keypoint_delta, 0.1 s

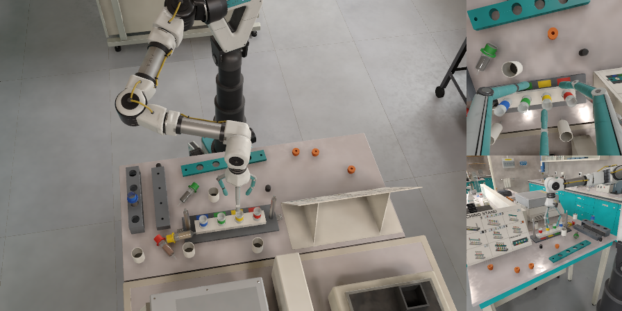R 26 1511 828, 1 100 -1, 88 -1 -48, 74, tips 0 -44 200, 37 22 200, -37 22 200. Base. Camera 1624, 1 83 56, 100 -1 0

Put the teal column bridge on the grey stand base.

R484499568506499532494500472t500494500i506503500m494503500 B500500500
